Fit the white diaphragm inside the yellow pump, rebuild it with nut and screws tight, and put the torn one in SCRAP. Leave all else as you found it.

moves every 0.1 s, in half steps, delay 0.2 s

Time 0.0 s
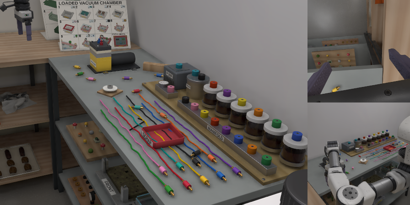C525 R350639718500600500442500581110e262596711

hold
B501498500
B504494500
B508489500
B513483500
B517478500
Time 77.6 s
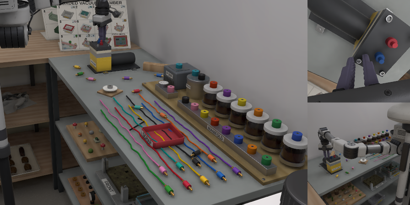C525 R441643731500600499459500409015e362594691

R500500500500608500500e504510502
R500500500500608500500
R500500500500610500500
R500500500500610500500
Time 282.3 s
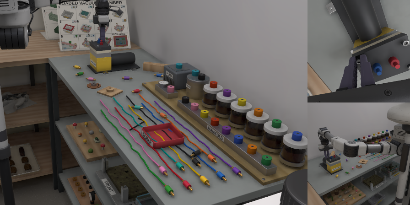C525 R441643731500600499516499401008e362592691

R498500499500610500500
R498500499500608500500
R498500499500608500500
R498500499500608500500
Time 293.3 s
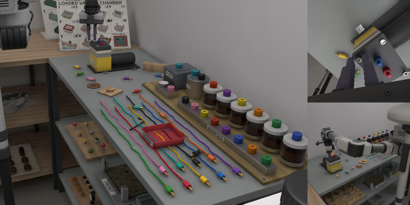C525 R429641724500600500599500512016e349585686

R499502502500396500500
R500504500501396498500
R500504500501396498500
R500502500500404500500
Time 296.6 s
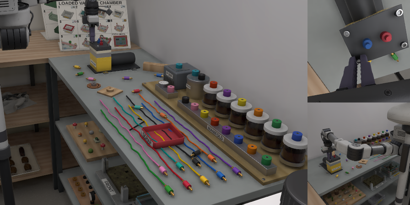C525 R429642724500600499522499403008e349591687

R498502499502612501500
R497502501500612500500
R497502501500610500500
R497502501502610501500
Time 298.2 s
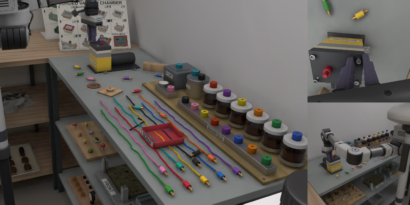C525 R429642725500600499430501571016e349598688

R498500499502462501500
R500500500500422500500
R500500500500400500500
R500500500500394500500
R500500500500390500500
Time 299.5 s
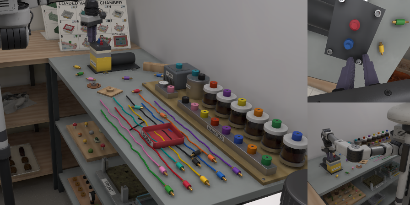C525 R429642724500600499459499409016e349594688

R500498500500388500500
R500500500500388500500
R500500500500390500500
R500500500500390500500
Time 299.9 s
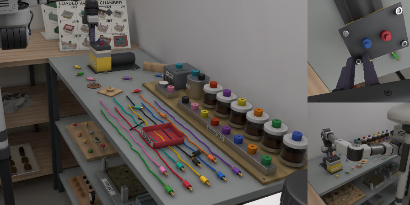C525 R429642724500600499540499408016e349591687

R500500500502388501500
R500500500500388500500
R500500500500390500500
R499500502500388500500
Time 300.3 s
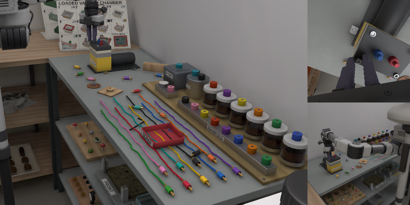C525 R429642724500600499595500468016e349588687

R500500500500388500500
R500498500500388500500e497490496
R500500500500390500500
R500500500500390500500
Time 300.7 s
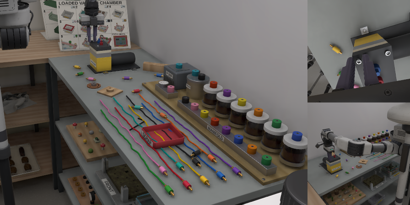C525 R429642724500600499587500549016e349584686

R500500500500394500484
R500500500500416500500
R500500500500446500500
R500500500500486500500
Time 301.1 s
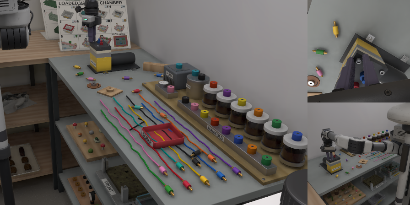C525 R429642724500600499524501597016e349581685

R500500500500522500500
R500500500500560500500
R500500500500590500500
R500500500500604500500
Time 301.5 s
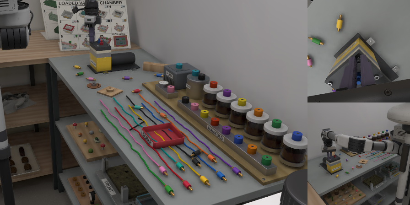C525 R429642724500600499509501600008e349580685

R500500500500608500500
R500500500500608500500
R500500500500606500500e500520504
R500500500500606500500
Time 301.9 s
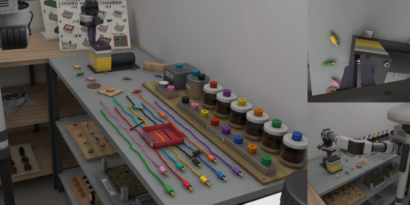C525 R429642724500600499573501568008e349584686

R500500500500608500500
R500500500500608500500
R498500499500608500500
R498500499500606500500
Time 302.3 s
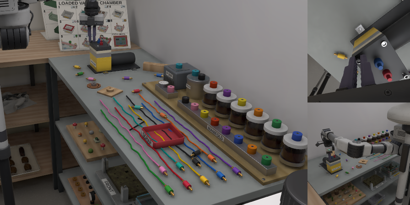C525 R429642724500600499600500495008e349587687

R498500499500606500500
R498500499500608500500e501518503
R498500499500608500500
R498500499500606500500
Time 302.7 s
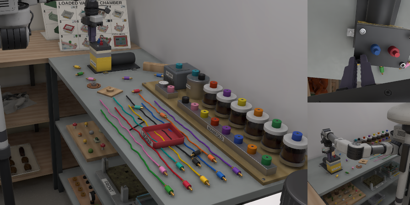C525 R429642724500600499566499425008e348590687

R498500499500606500500
R498500499500608500500
R498500499500608500500
R498500499500608500500
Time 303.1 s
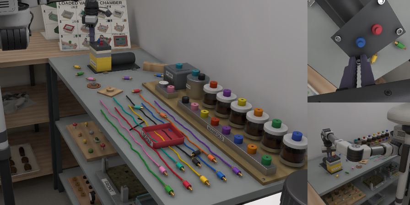C525 R429643724500600499491499400008e349593687

R498500499500606500500
R498500499500606500500
R500500500500608500500
R500500500500608500500
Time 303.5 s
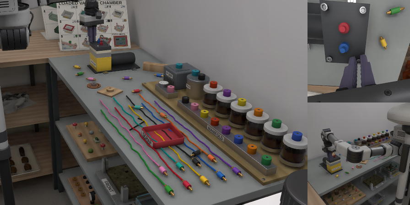C525 R429643724500600499422500437008e349595688

R500500500500606500500
R500500500500606500500
R500500500500604500510
R500500500500582500507
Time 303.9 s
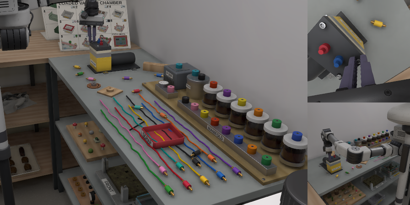C525 R429643724500600499401500513008e349596688

R500500500500556500500e504510502
R500500500500530500500
hold
hold
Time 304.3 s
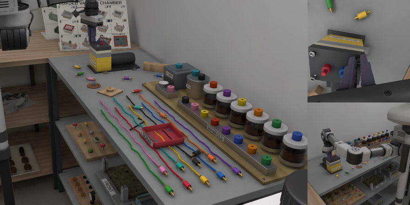C525 R429643724500600499426500568009e349598688

hold
hold
hold
R500500500500464500500
R500500500500426500500
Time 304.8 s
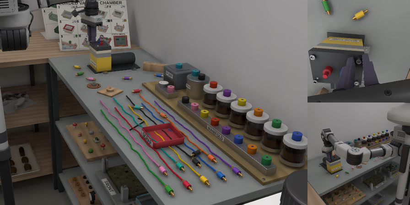C525 R429643724500600499429500571015e349598688

R500500500500404500500
R500500500500394500500
R500500500500390500500
R500500500500388500500
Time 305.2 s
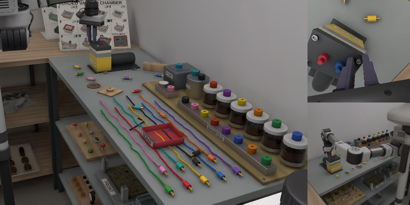C525 R429643724500600499403500523015e349597688

R500500500500388500500
R500500500500388500500
R500500500500388500500
R500500500500388500500
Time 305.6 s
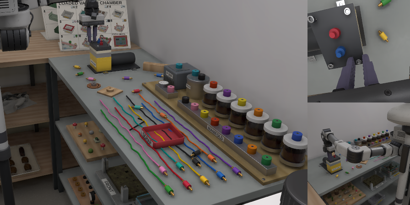C525 R429643724500600499425499434015e349594688

R499500502500390500500
R500500500500390500500
R500500500500388500500
R500500500500388500500
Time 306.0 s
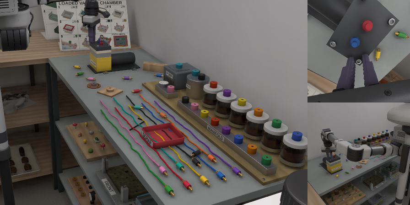C525 R429643724500600499487499401015e349592687

R500500500500388500500e495494497
R500500500500388500500
R500500500502390501500
R500500500502390501500
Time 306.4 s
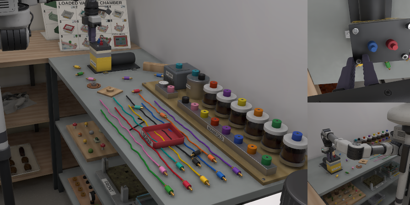C525 R429643724500600499566499424015e349590687

R500498500500388500500
R499498502500388500500
R500500500500388500500
R500500500500390500500
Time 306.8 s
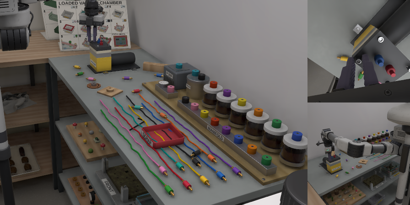C525 R429643724500600499600500498015e349587686

R500500500500390500500
R500500500500388500500
R500500500500388500500
R500500500500394500485
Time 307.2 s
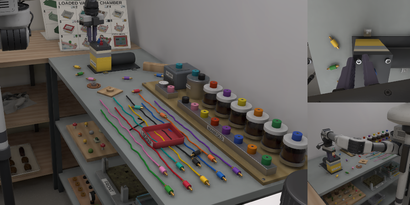C525 R429643724500600499569501573015e349582685

R500500500500418500500
R500500500500450500500
R500500500500494500500
R500500500500536500500
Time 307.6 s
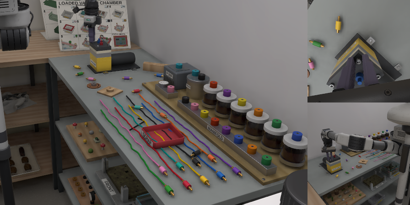C525 R429643724500600499507501600015e350578684

R500500500500574500500e495522504
R500500500500600500500
R500500500500610500500
R500500500500612500500
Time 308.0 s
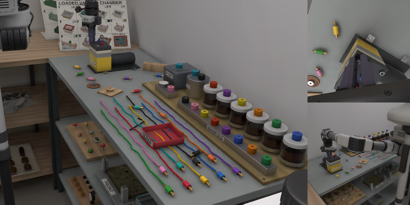C525 R429643724500600499550501586008e349581685

R500500500500610500500
R500500500500610500500
R500500500500612500500
R500500500500612500500
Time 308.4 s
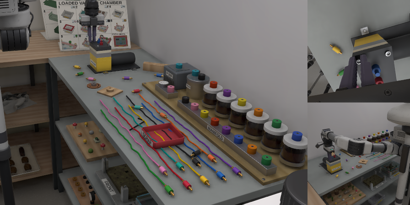C525 R429643725500600499598500521008e349585686

R498500499500612500500e494526503
R498500499500612500500
R498500499500610500500
R498500499500610500500
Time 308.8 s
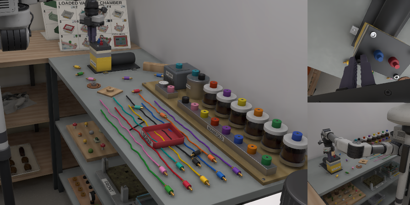C525 R429643725500600499586500450008e349588686

R498500499500612500500
R498500499500612500500
R498500499500610500500
R498500499500610500500
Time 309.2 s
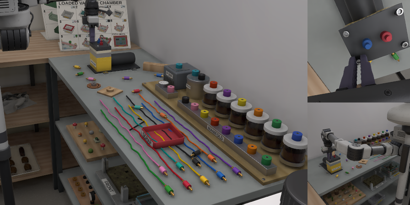C525 R429643724500600500521500402008e348591687

R498500499500612500500
R498500499500612500500
R498500499500612500500
R497500501500612500500
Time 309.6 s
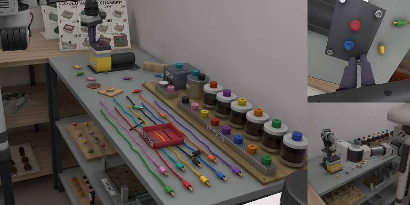C525 R429643724500600499441500419008e348594687

R497500501500610500500e499518502
R500500500500610500500
R500500500500612500500
R500500500500610500510
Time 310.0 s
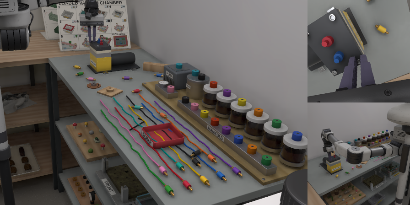C525 R429643724500600499401500489008e349596688

R500500500500596500507
R500500500500578500500
R500500500500546500500
R500500500500516500500
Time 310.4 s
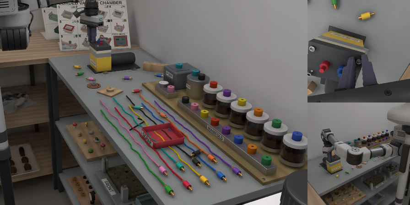C525 R429643724500600499420501560018e349598688

hold
hold
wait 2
R500500500500460500500
R500500500500420500500
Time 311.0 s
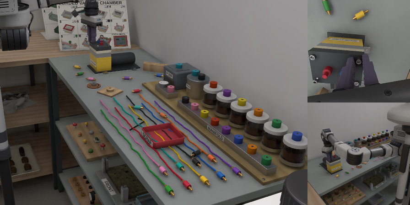C525 R429643724500600499429501570015e349598688

R500500500500398500500
R500500500500392500500
R500500500500390500500
R500500500500388500500
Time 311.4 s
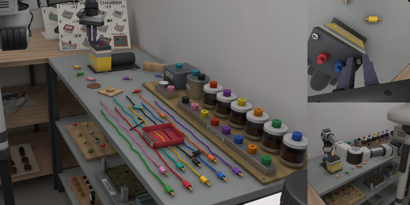C525 R429643724500600499402500519015e349597688

R500500500500388500500
R500500500500388500500
R500500500500388500500e498498499
R500500500500390500500
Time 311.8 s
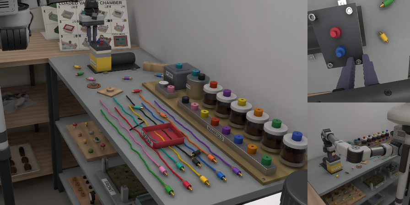C525 R429643724500600499420500440015e348595688

R500500500500390500500
R500500500500388500500
R499498502500388500500
R499500502500388500500
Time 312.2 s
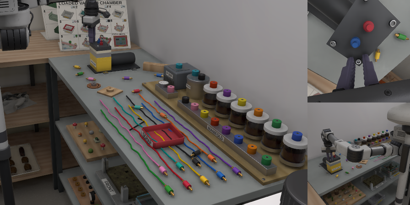C525 R429643724500600499491499400015e348593687

R500500500500388500500
R500500500500390500500
R500500500500390500500
R500500500500388500500
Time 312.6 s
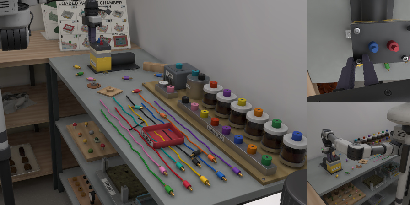C525 R429643724500600499568500427015e349591687

R500500500500388500500
R500500500500388500500
R500500500500388500500
R500498500500390500500
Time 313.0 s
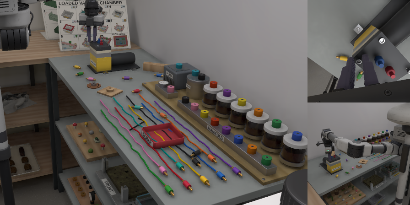C525 R429643724500600499600500501015e349587686

R500498500500390500500
R500500500500388500500
R500500500500388500500
R500500500500394500484
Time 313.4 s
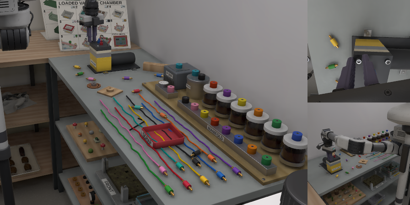C525 R429643724500600499566501575015e349583685

R500500500500416500500
R500500500500446500500
R500500500500484500500
R500500500500520500500
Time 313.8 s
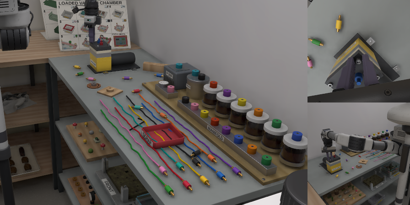C525 R429643724500600499503501600015e350578684

R500500500500560500500e495522504
R500500500500592500500
R500500500500606500500
R500500500500608500500
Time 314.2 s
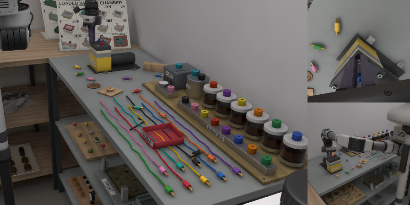C525 R429643724500600499528501596008e349579685

R500500500500608500500
R500500500500608500500
R500500500500608500500
R501500498500608500500
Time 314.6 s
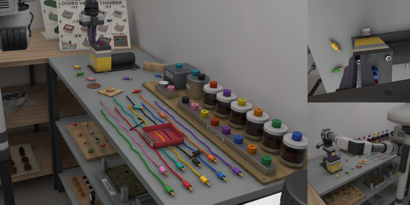C525 R429643725500600499589501546008e349584686

R499500497500608500500
R498500499500608500500
R498500499500608500500
R498500499500608500500e498522504
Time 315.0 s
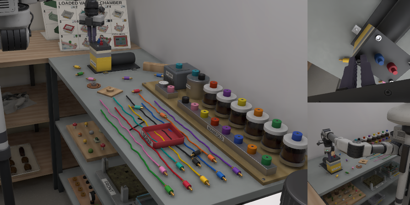C525 R429643725500600499594500467008e349587686

R498500499500608500500
R498500499500606500500
R498500499500606500500
R498500499500608500500
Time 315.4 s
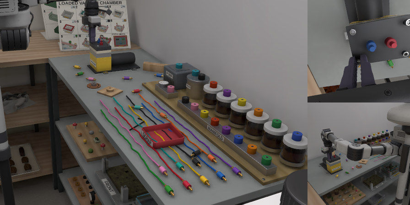C525 R429643724500600499541499409008e349591687

R498500499500608500500
R498500499500608500500
R498500499500608500500
R498500499500608500500
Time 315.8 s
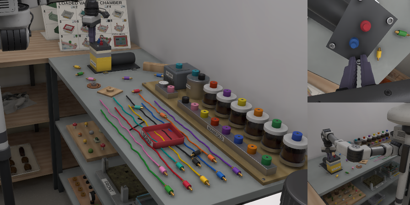C525 R429643724500600499463499407008e349593687

R497502501500608500500
R497502501500608500500
R499502502500608500500e499518502
R500502500500608500500
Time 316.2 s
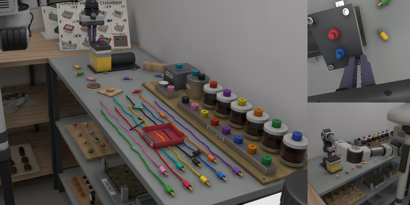C525 R429643724500600499404500473008e349596688

R500502500500608500500
R500502500500602500510
R500502500500582500507
R500502500500556500500
